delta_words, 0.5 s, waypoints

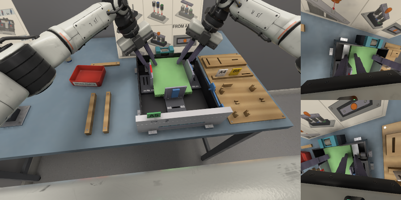R 145 405 477, -39 92 -5, 90 37 -25, 25. L 3 405 463, 42 91 3, 81 -39 43, 26. Base. Head -6 56. Camera 447, 0 83 56, 100 0 0

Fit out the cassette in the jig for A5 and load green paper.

R right 5 up 47 tipleft 1 close 1 L left 5 up 47 near 2 tipright 2 close 2 B500500500
